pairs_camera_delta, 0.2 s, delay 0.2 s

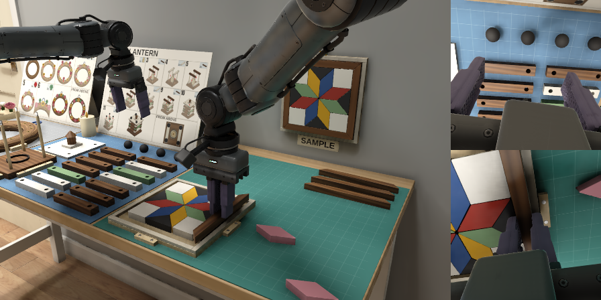R -8 114 764, 0 94 35, 85 19 -50, 16. L -263 -116 1106, 10 88 47, 79 21 -58, 94. Base. Camera 1219, -1 -94 -35

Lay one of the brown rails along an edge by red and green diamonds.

R: position x=-1 y=+1 z=+2 rotation rx=-0.1 ry=+0.2 rz=+0.0 grip=-8 | L: position x=+0 y=+0 z=+0
